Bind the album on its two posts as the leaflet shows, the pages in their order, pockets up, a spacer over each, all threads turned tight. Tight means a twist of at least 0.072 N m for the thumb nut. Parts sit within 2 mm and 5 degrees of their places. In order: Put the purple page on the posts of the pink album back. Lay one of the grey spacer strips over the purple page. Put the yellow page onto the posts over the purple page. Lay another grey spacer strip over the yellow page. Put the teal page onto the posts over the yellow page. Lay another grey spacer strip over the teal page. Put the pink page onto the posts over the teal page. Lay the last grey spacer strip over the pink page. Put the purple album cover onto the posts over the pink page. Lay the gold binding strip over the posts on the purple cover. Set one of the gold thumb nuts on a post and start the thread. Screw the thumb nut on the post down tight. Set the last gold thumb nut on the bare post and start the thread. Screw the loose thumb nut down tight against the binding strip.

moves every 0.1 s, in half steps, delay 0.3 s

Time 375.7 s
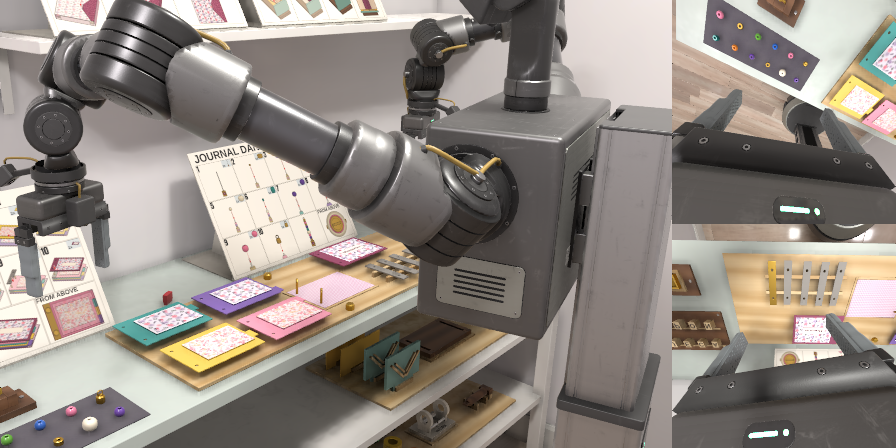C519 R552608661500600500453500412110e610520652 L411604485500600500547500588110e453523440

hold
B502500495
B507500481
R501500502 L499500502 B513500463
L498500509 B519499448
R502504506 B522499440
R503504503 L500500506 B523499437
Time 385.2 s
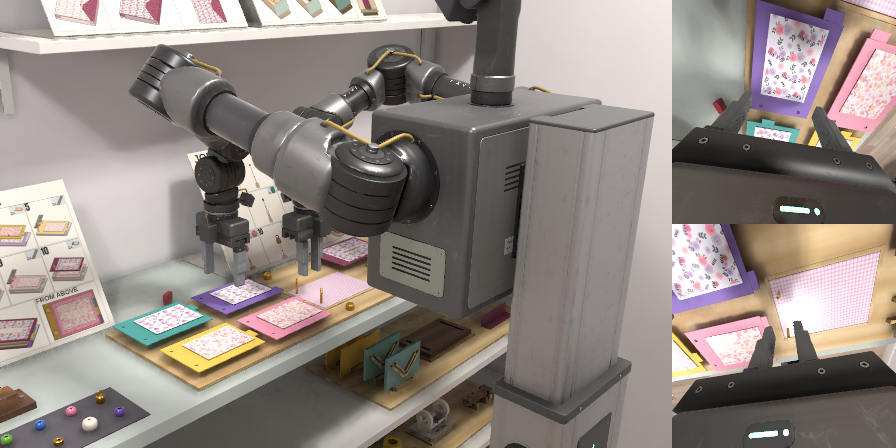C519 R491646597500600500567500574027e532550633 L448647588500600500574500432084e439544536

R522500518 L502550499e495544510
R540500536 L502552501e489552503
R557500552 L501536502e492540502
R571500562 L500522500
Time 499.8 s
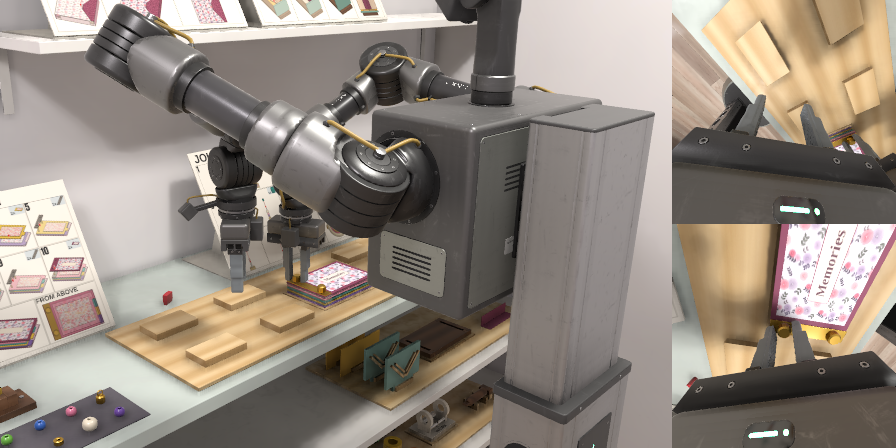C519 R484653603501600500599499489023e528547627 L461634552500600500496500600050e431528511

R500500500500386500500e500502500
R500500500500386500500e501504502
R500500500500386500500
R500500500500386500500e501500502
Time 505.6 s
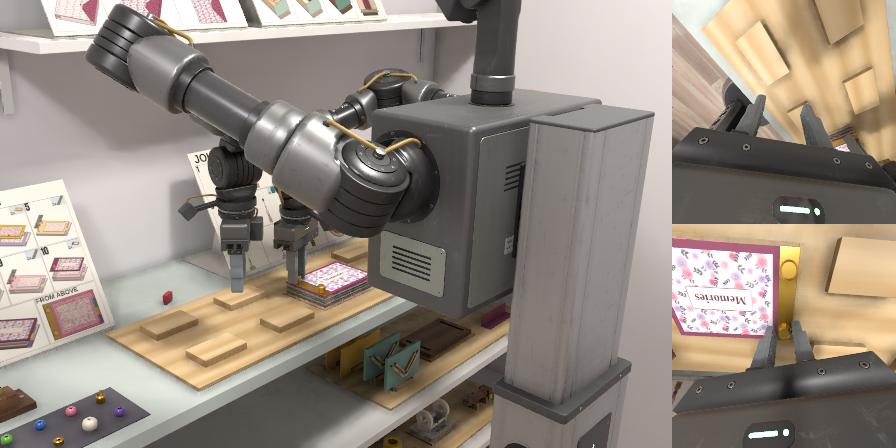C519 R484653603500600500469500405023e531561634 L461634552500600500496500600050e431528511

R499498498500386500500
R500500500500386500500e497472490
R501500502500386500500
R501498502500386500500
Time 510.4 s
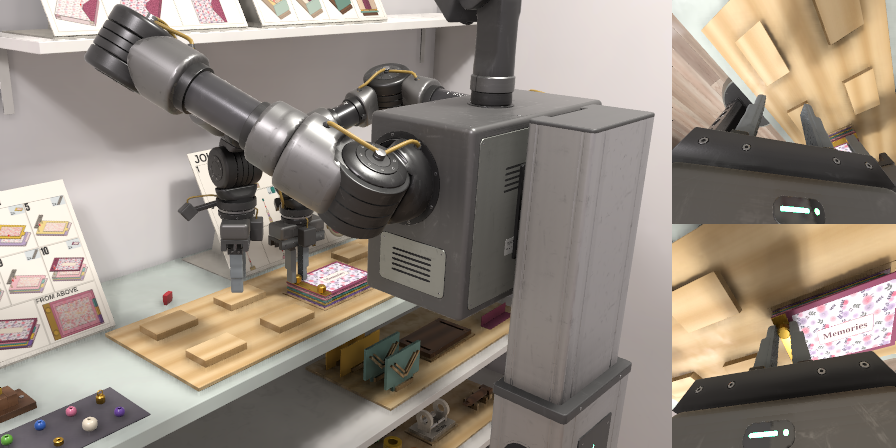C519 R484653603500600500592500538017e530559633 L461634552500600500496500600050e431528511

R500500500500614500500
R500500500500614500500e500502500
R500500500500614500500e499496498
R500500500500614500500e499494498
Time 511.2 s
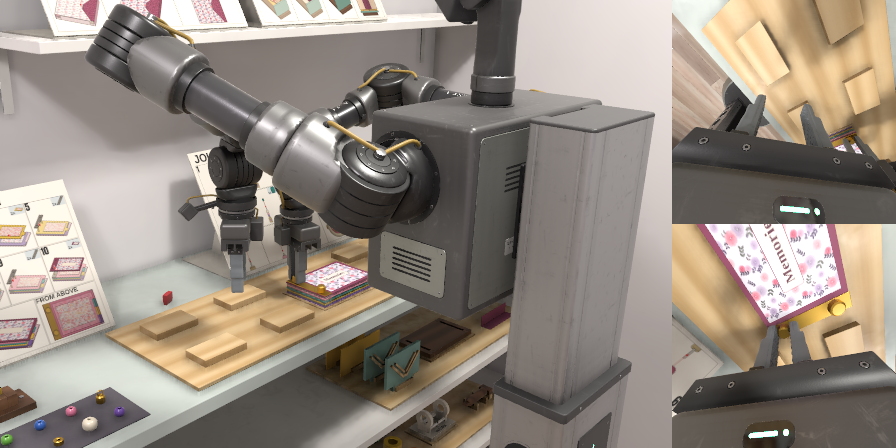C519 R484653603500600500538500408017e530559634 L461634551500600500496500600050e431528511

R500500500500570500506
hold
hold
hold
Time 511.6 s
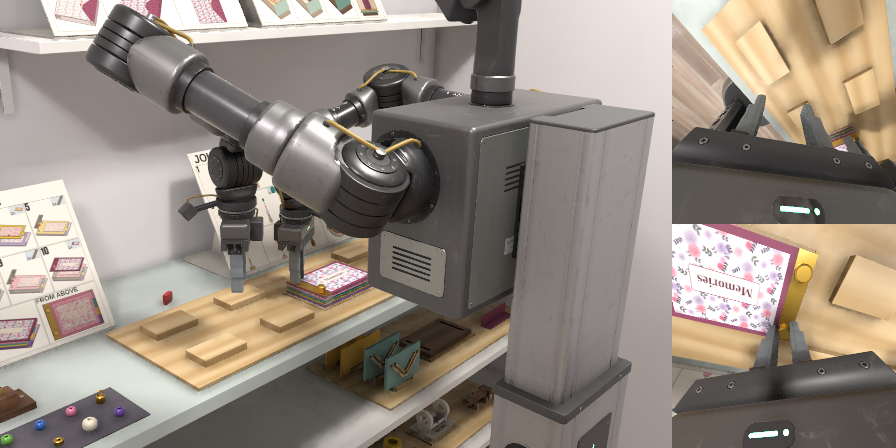C519 R484653603500600500459500409017e531561634 L461634551500600500496500600050e431528511

hold
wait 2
R500500500500454500500
R500500500500408500500
R499500498500388500500e495468489
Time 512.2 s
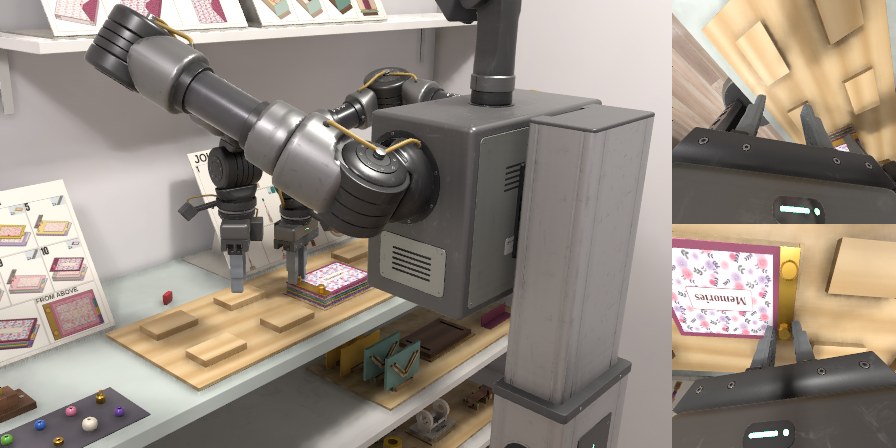C519 R484653603500600500458500409023e531561634 L461634551500600500496500600050e431528511

R499498498500386500500
R502498499500386500500
R502500501500388500500
R501500502500386500500e494474485
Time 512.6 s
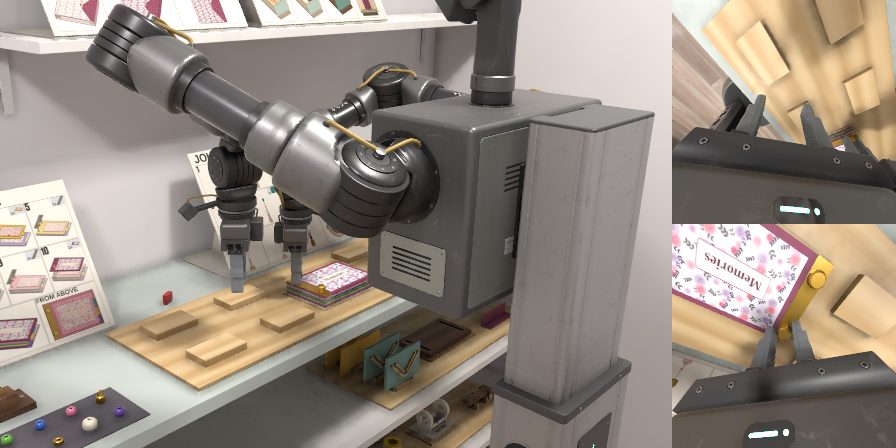C519 R484653603500600500521500402023e530556632 L461634552500600500496500600050e431528511

R500498500500386500500
R499498498500386500500e492470481
R500500500500386500500
R500500500498386501500
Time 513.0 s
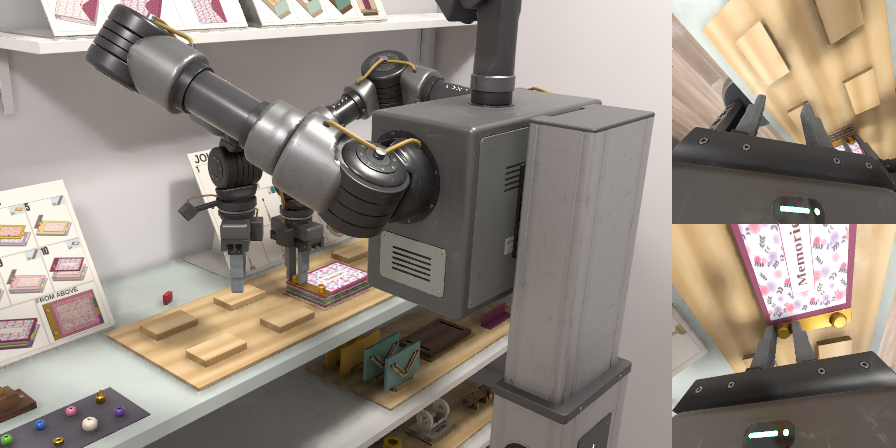C519 R484653603500600500591500459023e529551630 L461634552500600500496500600050e431528511

R500500500498386501500e497486490
R500498500500386500500e498492494
R500500500500388500500e500500500
R500500500500386500500
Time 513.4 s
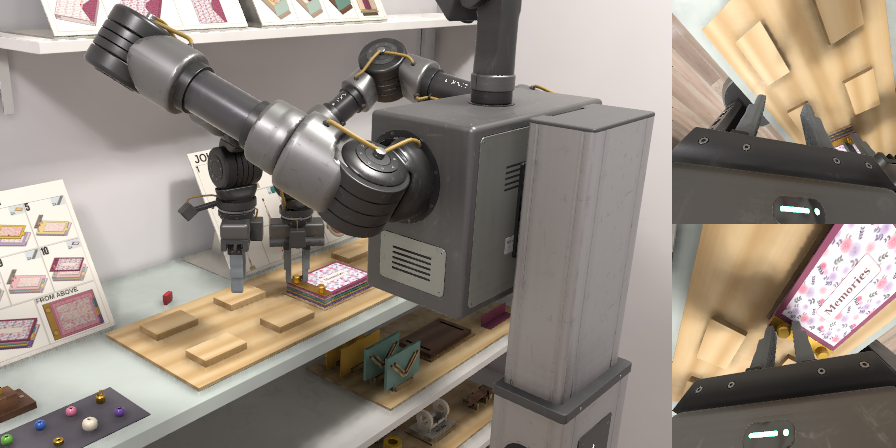C519 R484653603500600499591500541023e528546627 L461634551500600500496500600050e431528511

R500500500500386500500e499498498
R500498500498386501500e504502505
R501500502498386501500e503500503
R500500500501384502500e501502502
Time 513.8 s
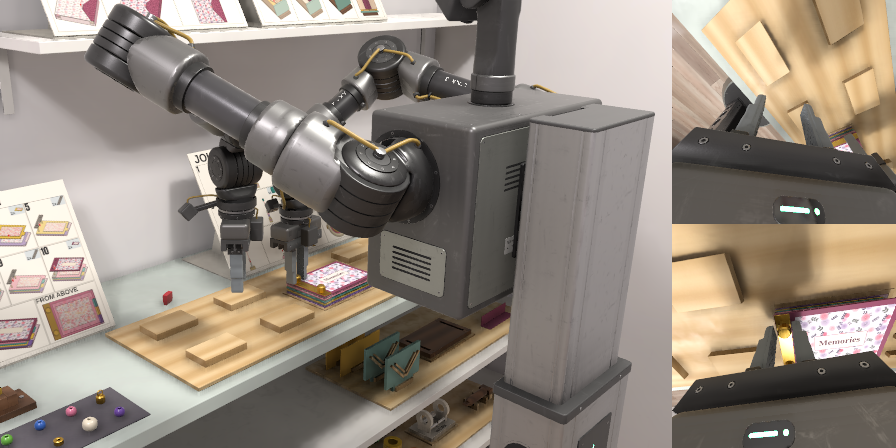C519 R484653603501600500541500591023e527545626 L461634552500600500496500600050e431528511

R501500498501386502500e500500500
R500500500500386500500e501502502
R500500500499386498500e501504502
R500500500500388500500
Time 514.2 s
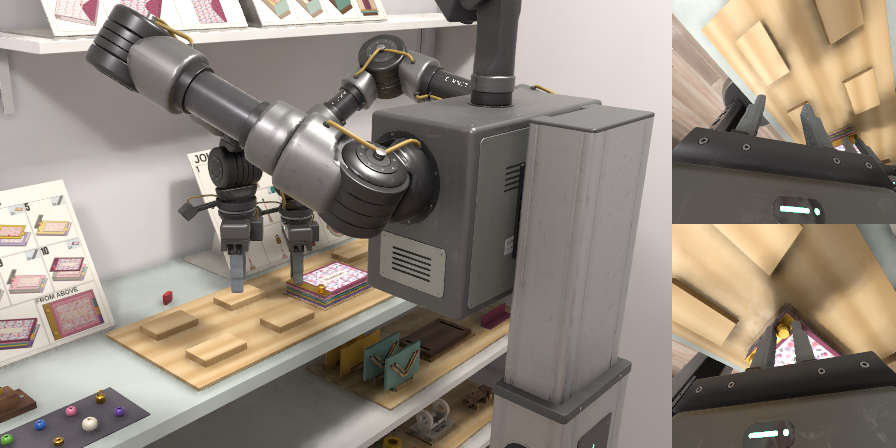C519 R484653603500600500451500587023e528546626 L461634552500600500496500600050e431528511

R502500499500388500500e499496498
R500498500498386501500e500498500
R500500500498394501500
R500500500500432500500
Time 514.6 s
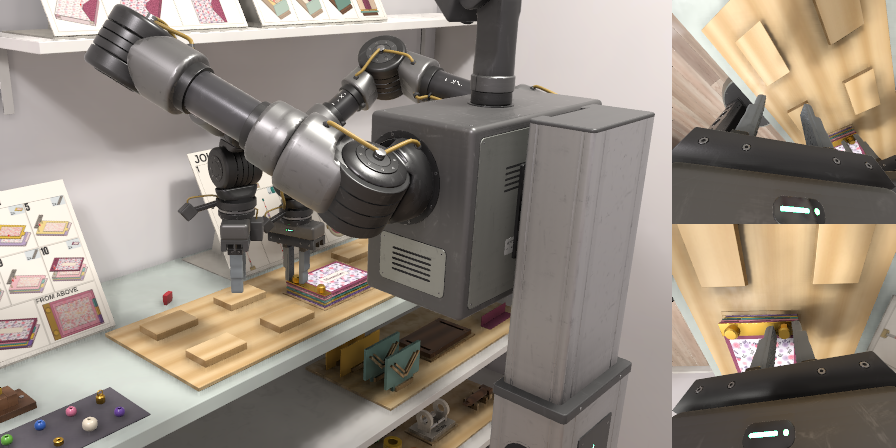C519 R484653603500600500405500532023e527545626 L461634552500600500496500600050e431528511

hold
R500500500500496500500
R501500502500500500490
hold
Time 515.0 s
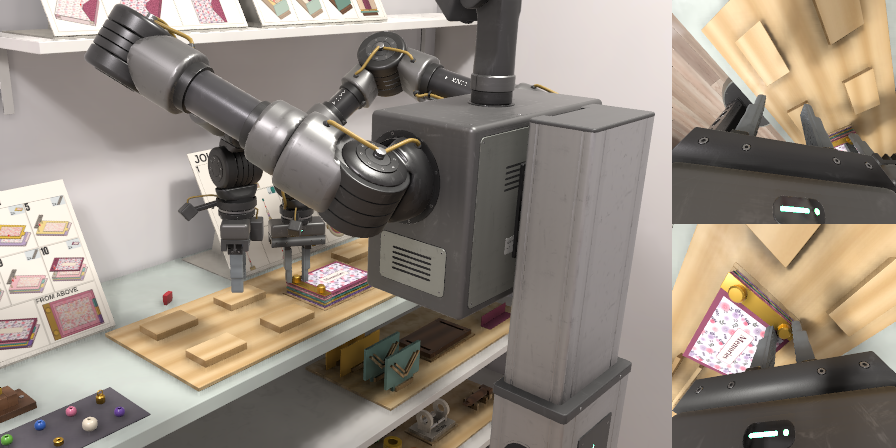C519 R484653603500600500404500471023e527544625 L461634551500600500496500600050e431528511

hold
hold
hold
hold
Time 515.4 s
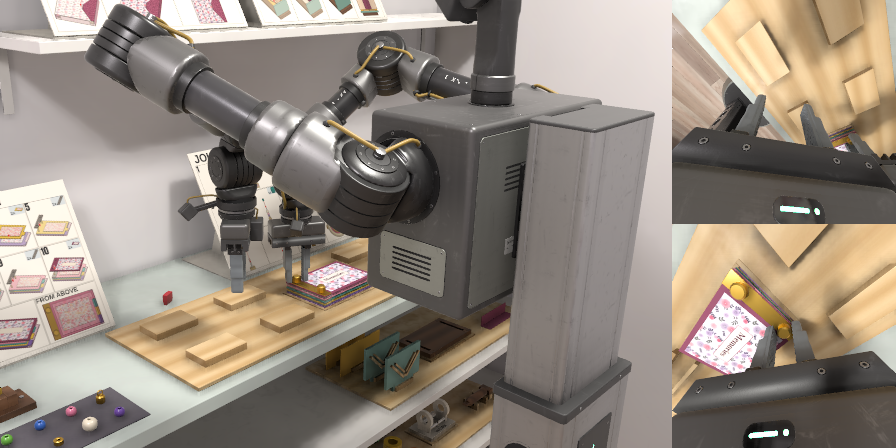C519 R484653603500600500404500471017e527544625 L461634552500600500496500600050e431528511

R501500498500508500500
R501500498500546500500
R500500500500588500500
R500500500500610500500
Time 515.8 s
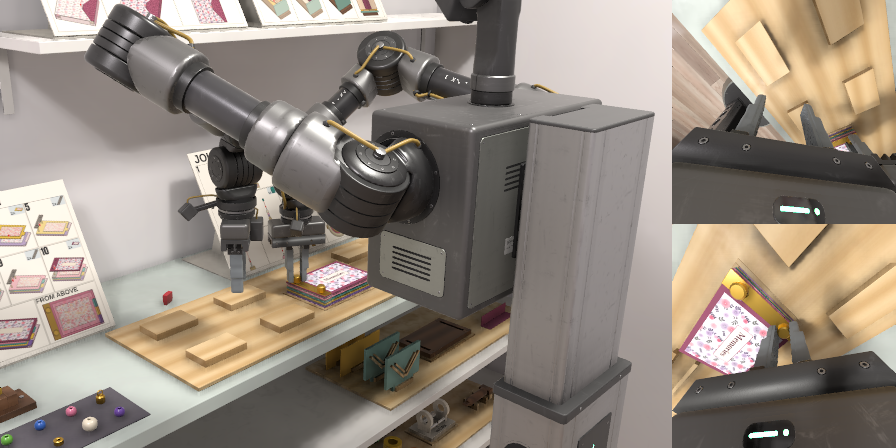C519 R484653603500600500403500477017e527544625 L461634552500600500496500600050e431528511

R500500500500614500500
R500500500500614500500
R500500500500614500500
R499500498500614500500
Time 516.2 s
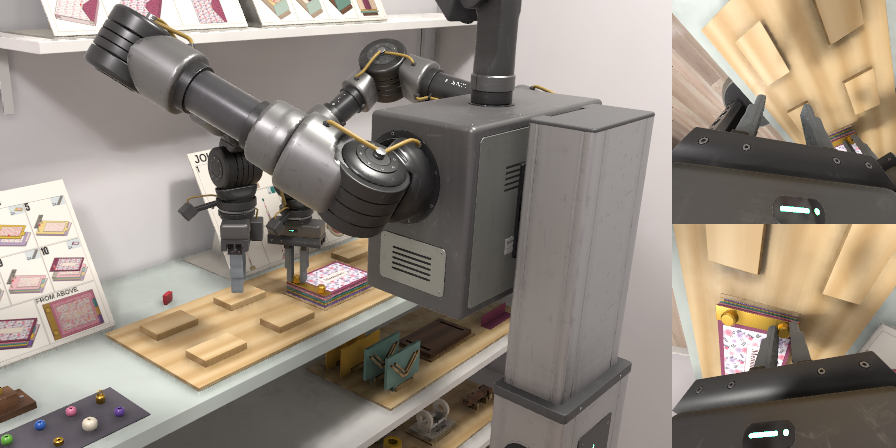C519 R484653603500600500415500553017e528549629 L461634552500600500496500600050e431528511

R500500500500614500500
R500500500500612500500
R500500500500614500500e505524511
R499500498500614500500
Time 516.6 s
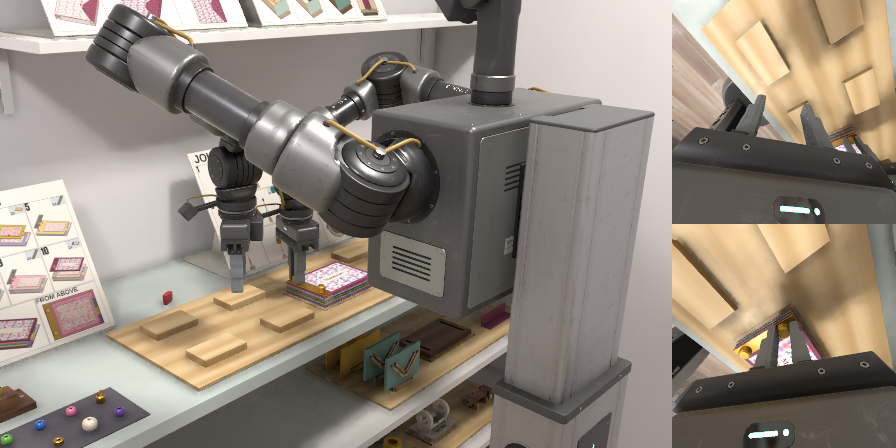C519 R484653603500600500482500598017e530555632 L461634552500600500496500600050e431528511

R499500498500614500500e501510502
R500500500500614500500e500502500
R500500500500614500500e499494498
R500500500502614499500
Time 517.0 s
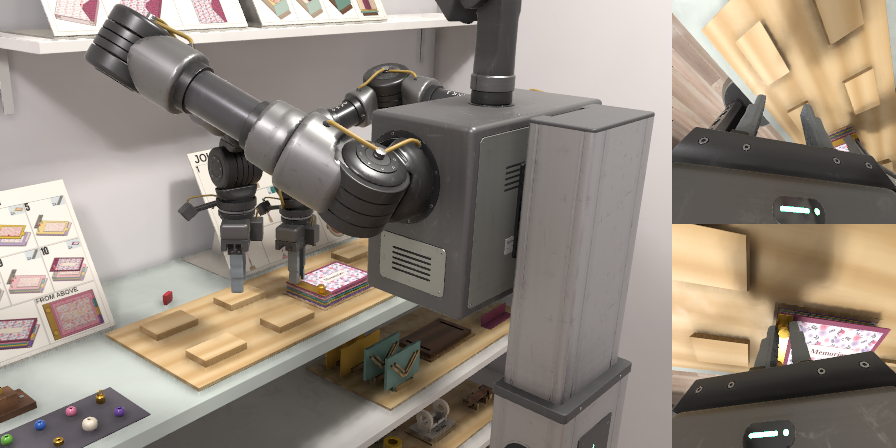C519 R484653603500600500561500579017e530560634 L461634552500600500496500600050e431528511

R502500499502614499500e500498500
R502500499500614500500e500500500
R502500499500612500500e500496500
R500500500500614500500e500498500
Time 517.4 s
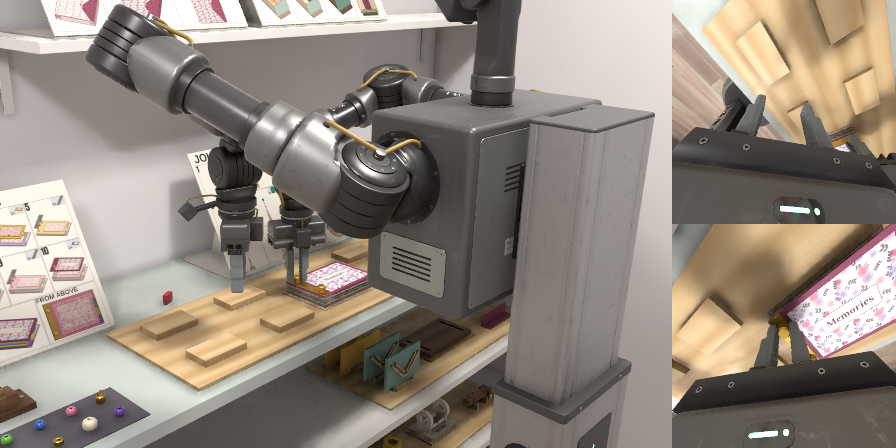C519 R484653603500600500599500517017e530560634 L461634551500600500496500600050e431528511

R500500500499614498500e500496500
R500500500500614500500e500500500
R500500500500614500500e501508502
R500500500500614500500e500502500
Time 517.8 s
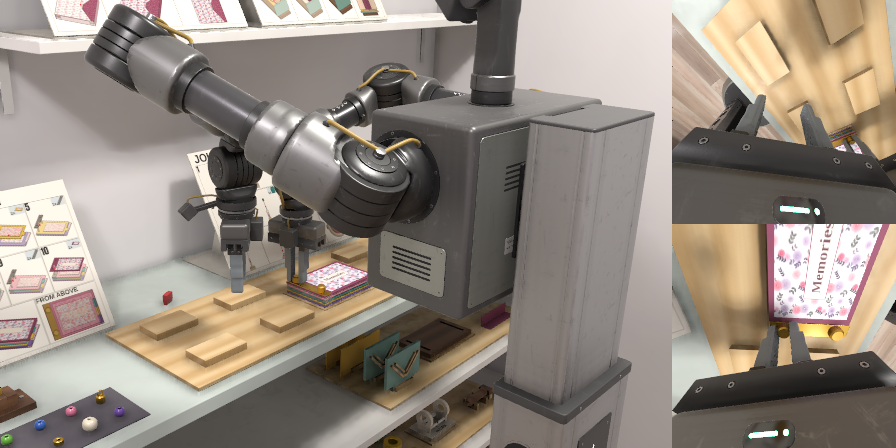C519 R484653603500600500579500439017e530559633 L461634551500600500496500600050e431528511

R502500499500614500500
R502500499500614500500e500502500
R500500500500606500510e500496500
R500500500500566500506
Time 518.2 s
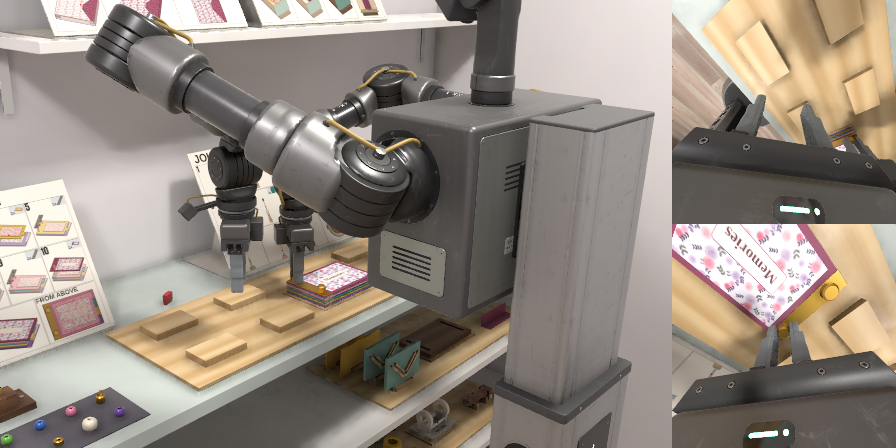C519 R484653603500600500497500400017e531561634 L461634551500600500496500600050e431528511

R500500500500526500500
hold
hold
hold
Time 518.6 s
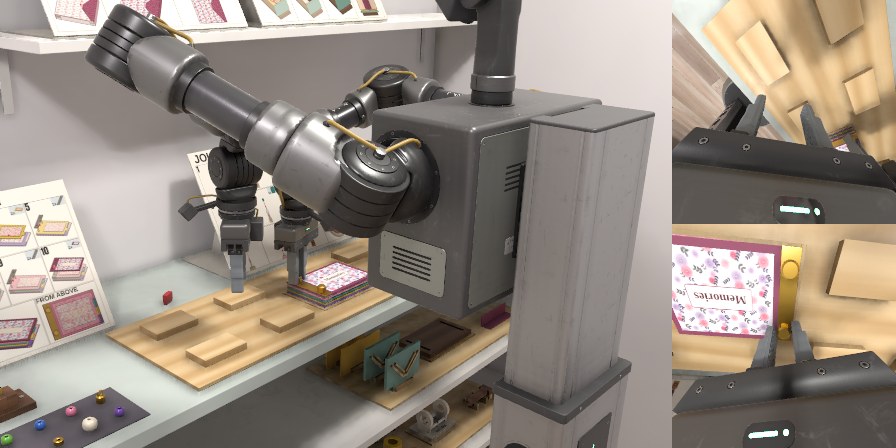C519 R484653603500600500458500409026e530560634 L461634551500600500496500600050e431528511

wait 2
R500500500500452500500
R500500500500406500500
R500498500500386500500e495472489
R501498498500386500500
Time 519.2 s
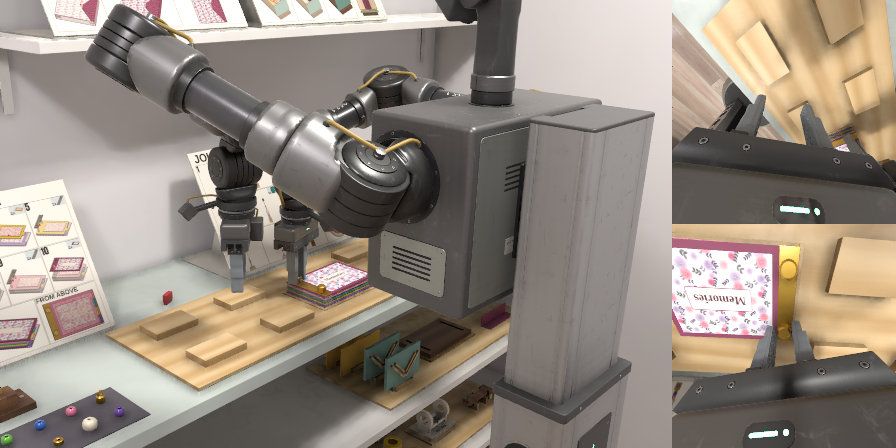C519 R484653603500600500461500408023e530560634 L461634551500600500496500600050e431528511

R500498500500386500500
R500500500498386501500e494472485
R500500500500388500500
R502500499500386500500
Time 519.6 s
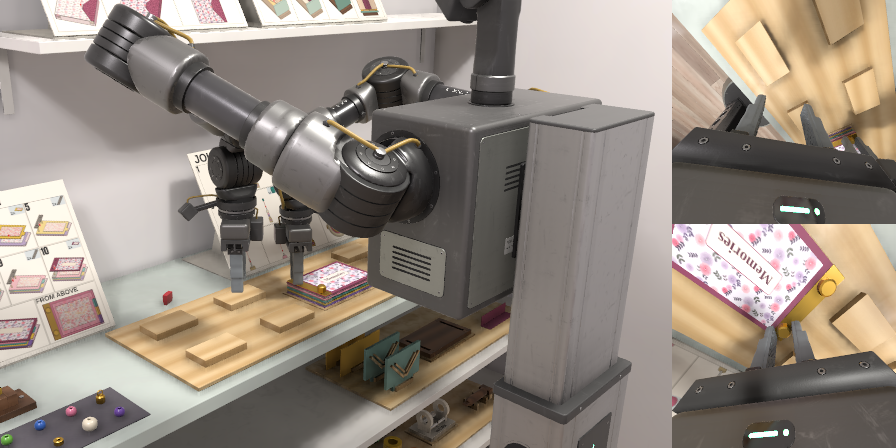C519 R484653603500600500541500409023e529555631 L461634551500600500496500600050e431528511

R500498500500386500500
R500498500498386501500e494470481
R500500500500386500500e496478487
R500500500500386500500
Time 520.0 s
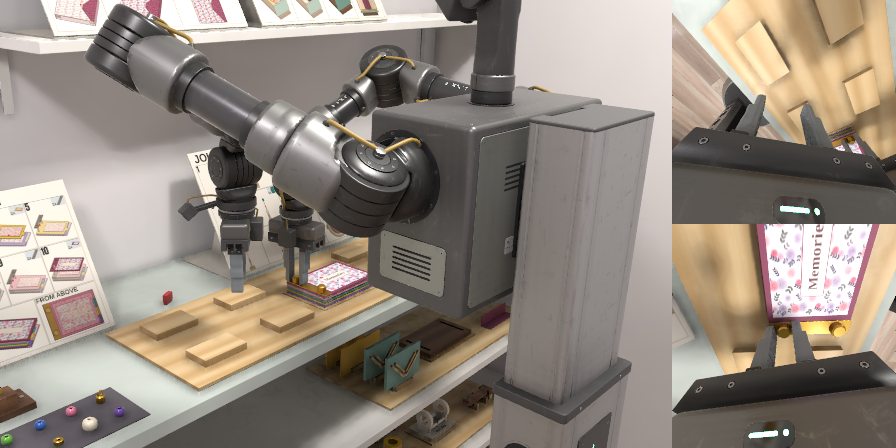C519 R484653603500600500598500478023e528549628 L461634551500600500496500600050e431528512

R500500500500386500500e501502502
R500500500498386501500
R500500500498386501500e500500500
R500498500501386502500e500500500
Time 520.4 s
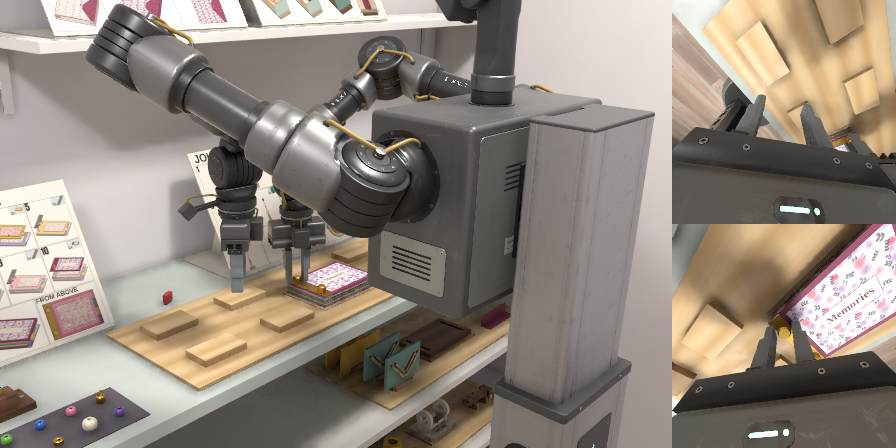C519 R484653603501600500581499558023e527546626 L461634551500600500496500600050e431528511

R500500500501386502500e501502502
R500500500500386500500e501502502
R500500500500386500500e500500500
R502500499500386500500e501504502
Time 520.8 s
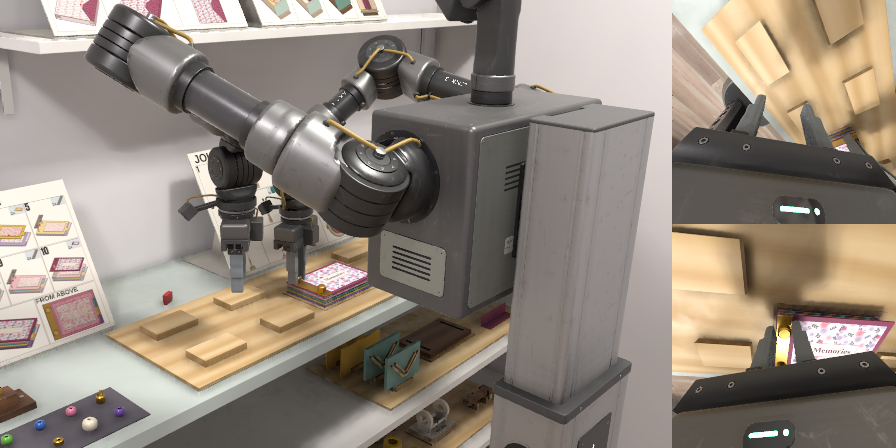C519 R484653603500600500511500599023e528546626 L461634551500600500496500600050e431528511

R502500499500386500500
R500500500498386501500e500500500
R500498500500386500500e500500500
R500500500500388500500e500500500
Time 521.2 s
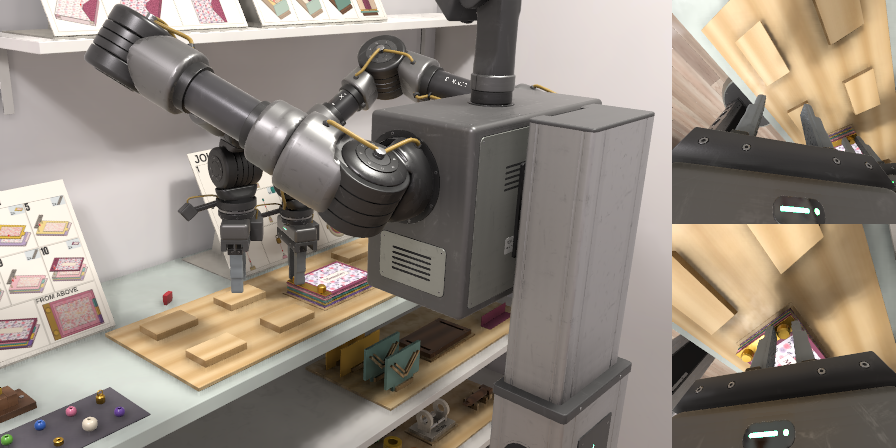C519 R484653603500600500442500581023e528546626 L461634551500600500496500600050e431528511

R500500500500386500500e500500500
R500500500500394500500e500502500
R502500499500432500500
R500500500500474500500
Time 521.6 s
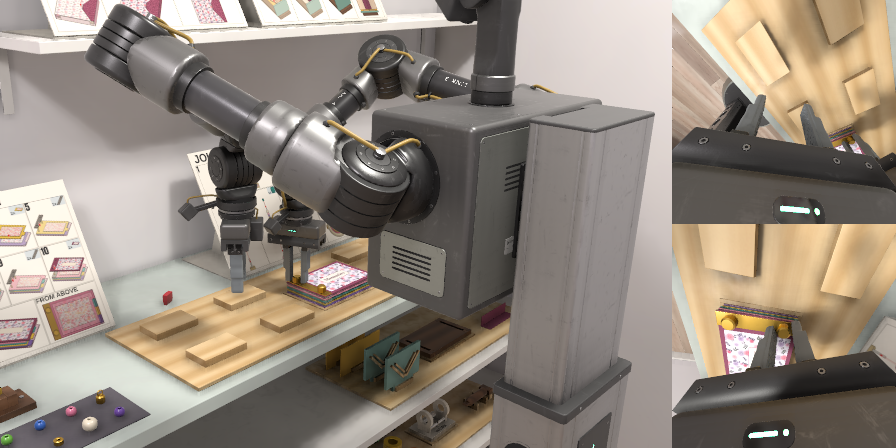C519 R484653603500600500400500501023e528546626 L461634551500600500496500600050e431528511

R500498500
R500498500500500500490
hold
hold
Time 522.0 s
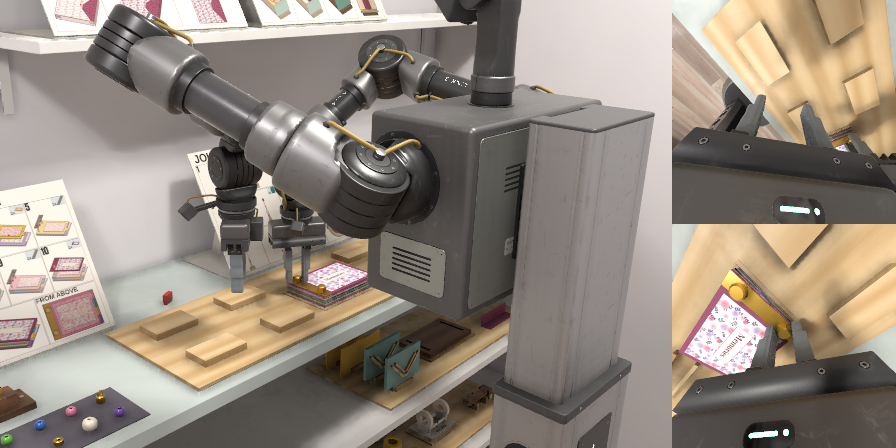C519 R484653603500600500404500471023e528545626 L461634551500600500496500600050e431528511

hold
hold
hold
R500500500500508500500
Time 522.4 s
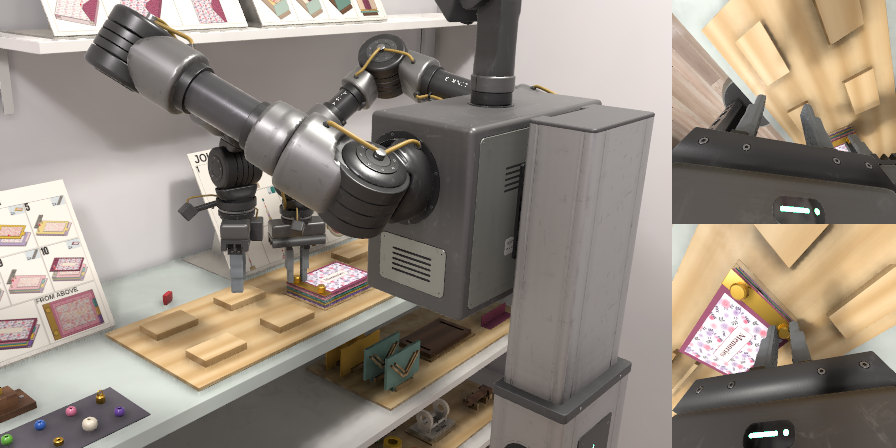C519 R484653603500600500404500471017e528545626 L461634551500600500496500600050e431528511

R500500500500548500500
R500500500500588500500
R500500500500608500500
R500500500500612500500
R500500500500616500500
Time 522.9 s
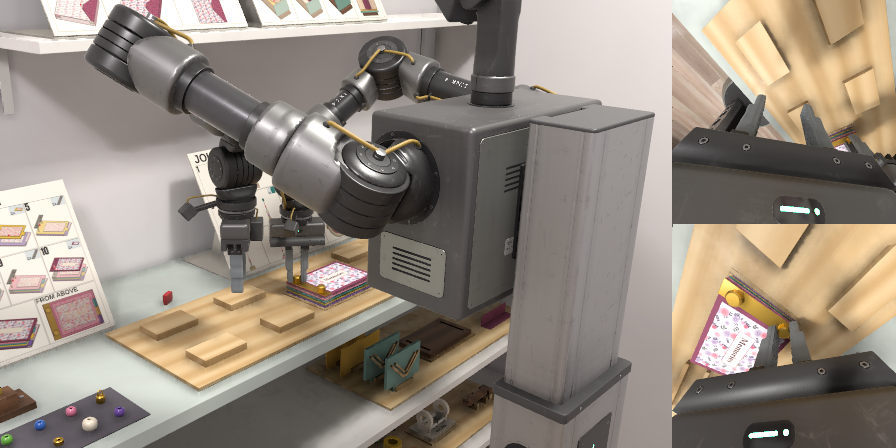C519 R484653603500600500400500504017e528548628 L461634551500600500496500600050e431528511

R500500500500616500500
R502500499500614500500
R502500499500614500500
R500500500500614500500
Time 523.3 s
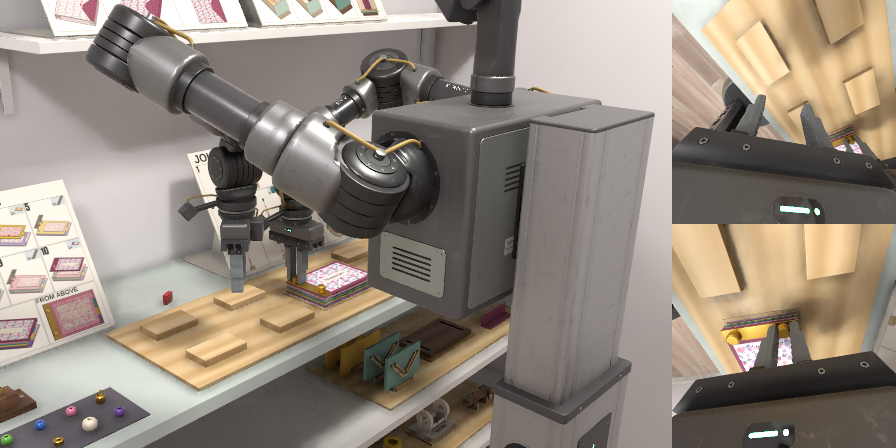C519 R484653603500600500444500583017e529554631 L461634551500600500496500600050e431528511

R500500500500614500500e502524506
R500502500500614500500e501504502
R501502498500614500500
R501500498500614500500e500504500
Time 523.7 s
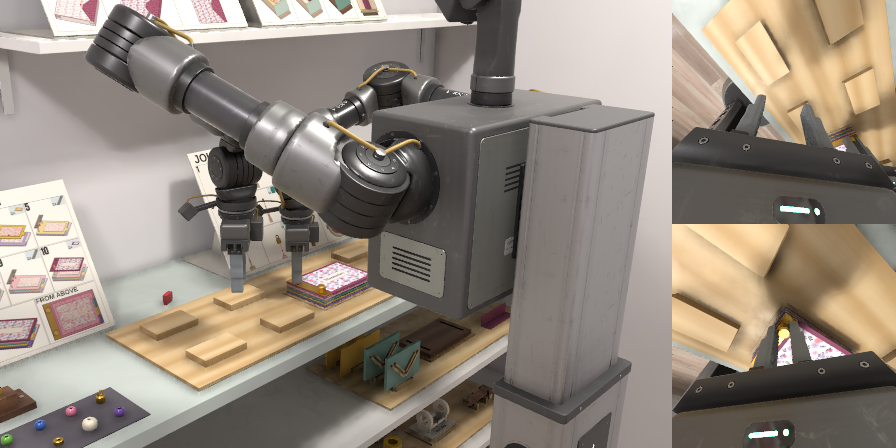C519 R484653603500600500523500597017e530560634 L461634552500600500496500600050e431528511

R502500499499616498500e496502495
R500500500499616498500e496496495
R500500500500614500500e499496498
R500500500502614499500e496496495
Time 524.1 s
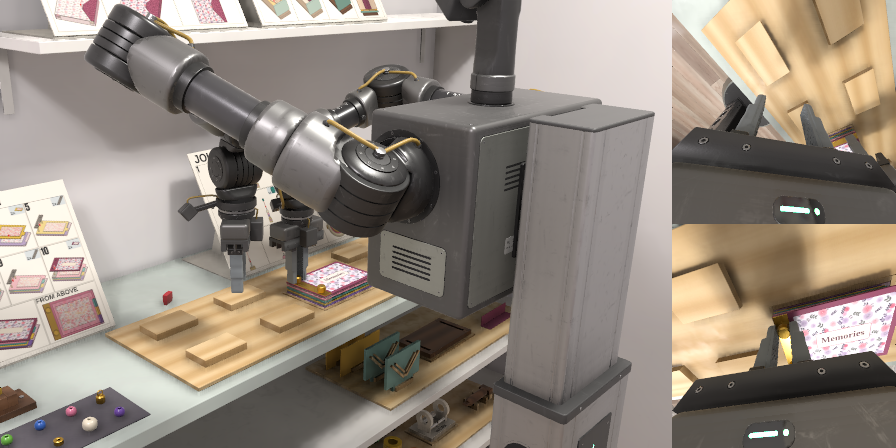C519 R484653603500600499588500547017e531560634 L461634552500600500496500600050e431528512

R500500500502614499500e497504497
R500500500500614500500e500500500
R500500500500614500500e500502500
R500500500500612500500e500498500
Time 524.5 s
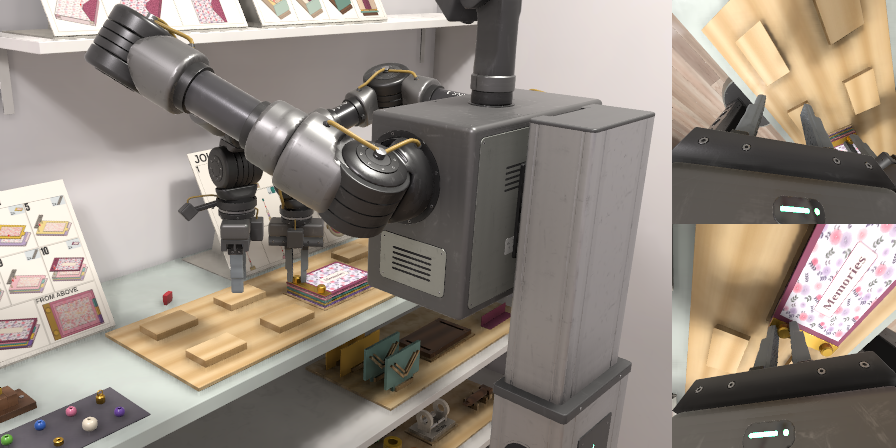C519 R484653603500600500594500466017e530560633 L461634551500600500496500600050e431528511

R500500500500614500500e500500500
R500500500500614500500e500504500
R500500500500616500500e500502500
R500500500500616500500
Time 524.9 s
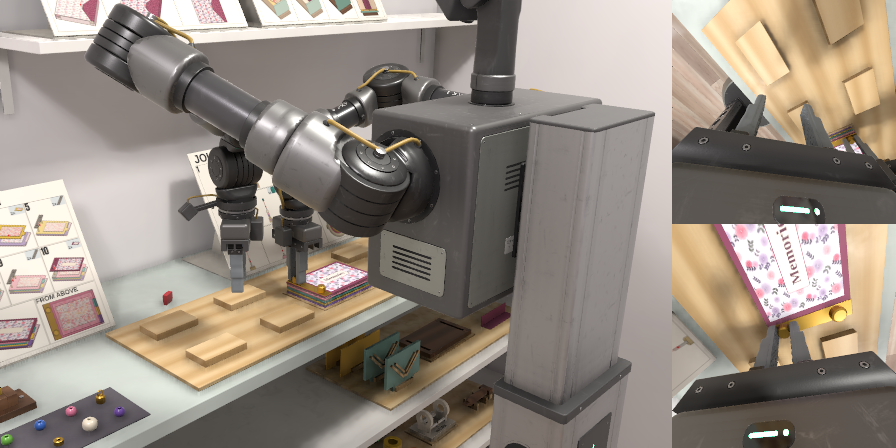C519 R484653603500600500548500412018e530560633 L461634551500600500496500600050e431528512

R500500500500606500511e504514507
R502500499500568500500
R502500499500526500500
hold
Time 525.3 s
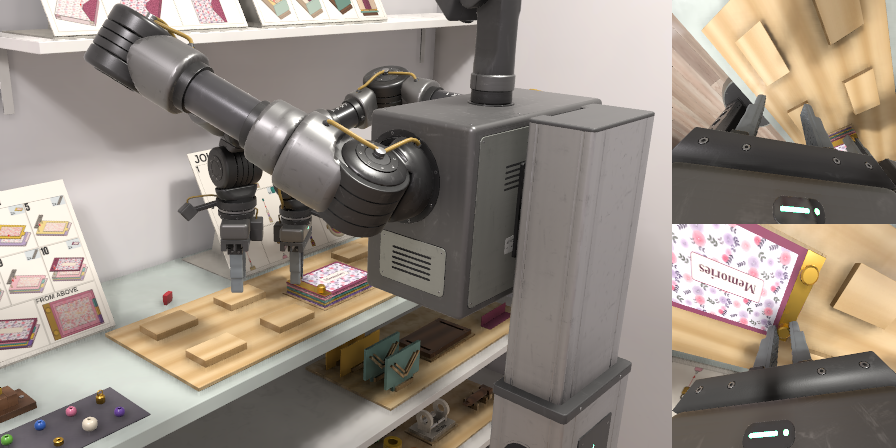C519 R484653603500600500468500405018e531562634 L461634552500600500496500600050e431528511

hold
hold
R500488500
R500474500e502472499
R502452501e506444498
